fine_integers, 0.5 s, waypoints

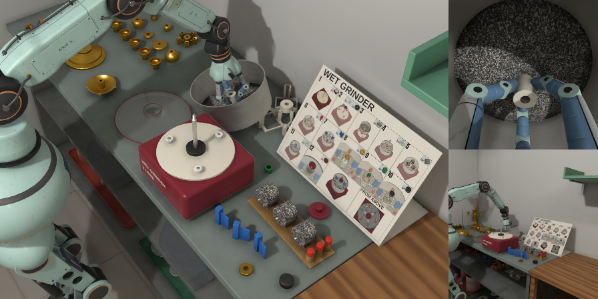R 646 -52 72, 13 -21 -97, -72 65 -24, 23, tips 0 -17 145, 18 11 146, -18 9 146. Base. Camera -229 -1202 1365, 41 55 -73, 81 -59 0
64641,-5244,7216,-12446,28187,-3801,2287,0,-1713,14470,1785,1063,14583,-1816,929,14597,0,0,0

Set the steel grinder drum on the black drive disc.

65577,-4019,13655,-12695,28744,-66,3656,0,1808,11783,-2614,-1511,10074,2692,-1493,9993,3,-4,-1
